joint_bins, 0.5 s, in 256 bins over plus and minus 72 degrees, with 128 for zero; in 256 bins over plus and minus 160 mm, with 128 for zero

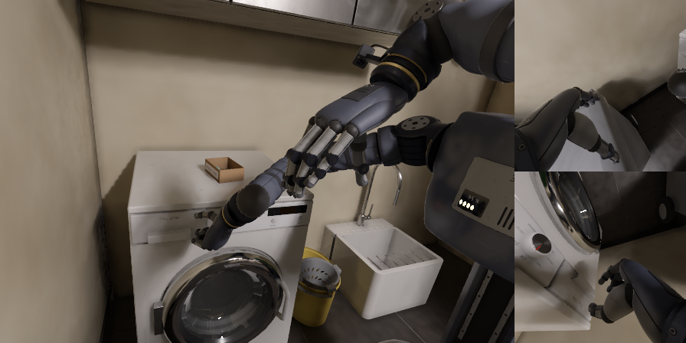R joints 57 44 -68 96 25 -95 -73, 600 -366 829, 53 -83 -19, 2 24 -97, 25, tips 15 19 124, 15 75 125, 6 44 75, -10 40 66, -21 39 60. L joints 114 17 -81 104 79 -98 85, 482 -17 1101, 0 0 -100, -100 0 0, 96, tips 15 12 123, 21 -106 124, 4 -106 125, -13 -107 122, -28 -104 102. Torso joints 607. Camera 704 274 1230, -35 -87 -34, -94 34 9

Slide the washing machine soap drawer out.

128 109 116 98 113 127 129 67 128 128 128 128 128 128 128 128 128 128 128 128 128 128 128 128 128 128 128 128 128 128 255 128 128 128 128 128 128 128 128 128 128 128 128 128 128 128 128
